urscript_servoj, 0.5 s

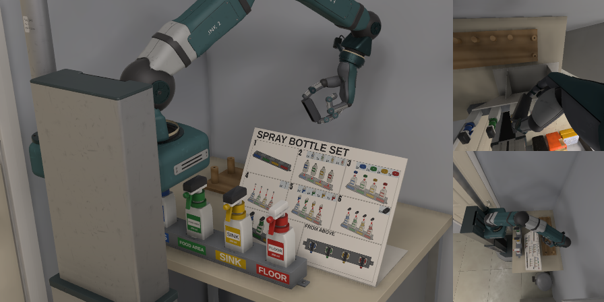R joints 22 49 72 87 30, 509 -147 330, -67 59 -45, 14 -49 -86, 39, tips 15 9 124, 15 80 125, 6 45 63. Torso joints 824. Base. Camera -945 -946 889, 74 55 -38, 58 -81 -4
servoj([0.3802, 0.8620, 1.2634, 1.5236, 0.5297])
rq_move(152)
set_thumb([0.015, 0.009, 0.124])
set_index([0.015, 0.080, 0.125])
set_middle([0.006, 0.045, 0.063])
set_torso([0.824])
set_base([0.000, 0.000, 0.0000])

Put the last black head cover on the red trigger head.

servoj([0.4439, 0.8280, 1.2963, 1.5517, 1.0687])
rq_move(193)
set_thumb([0.016, 0.029, 0.122])
set_index([0.016, 0.062, 0.123])
